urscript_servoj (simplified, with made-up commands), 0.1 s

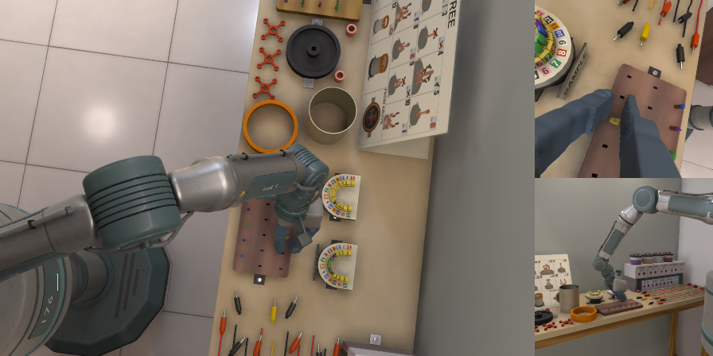R joints -27 70 74 -32 58 -46, 604 164 34, -3 -53 -85, -99 -8 9, 15. Torso joints 380. Base. Camera 559 135 1301, 0 13 -99, 99 13 1
servoj([-0.4688, 1.2261, 1.2841, -0.5651, 1.0104, -0.8068])
rq_move(212)
set_torso([0.380])
set_base([0.000, 0.000, 0.0000])

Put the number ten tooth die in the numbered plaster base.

set_base([0.000, 0.000, -0.0001])
